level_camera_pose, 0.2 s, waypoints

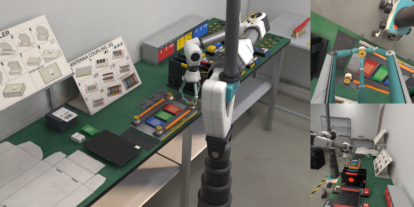R 186 1315 2002, 0 100 0, -66 0 -75, 25, tips 0 -19 199, 16 9 199, -17 9 199. Base. Camera 1368, 0 55 84, 100 0 0
R547829751500600500434500425025t500500500i500500500m500500500 B500500500

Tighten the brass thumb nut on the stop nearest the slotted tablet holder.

R546829751500600500495500400028t500498500i501501500m500501500
